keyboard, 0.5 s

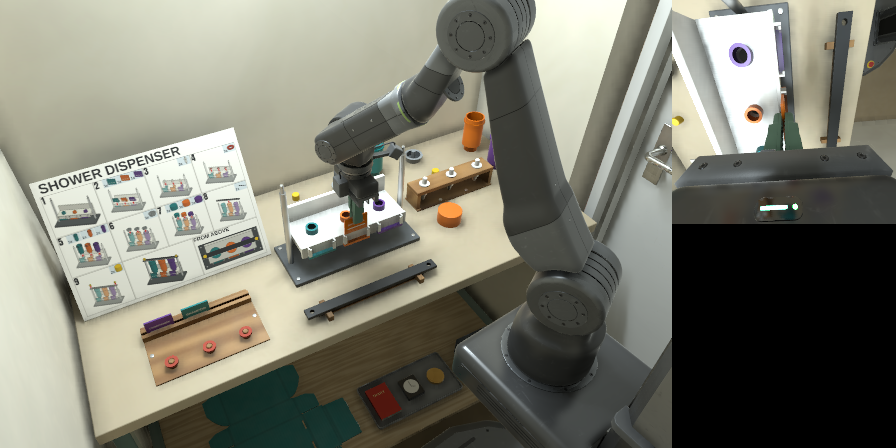R 18 779 885, 0 100 0, 44 0 -90, 3. Base. Camera 907, -2 67 74, 100 3 0

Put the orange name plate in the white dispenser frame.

> d2 f3 x3
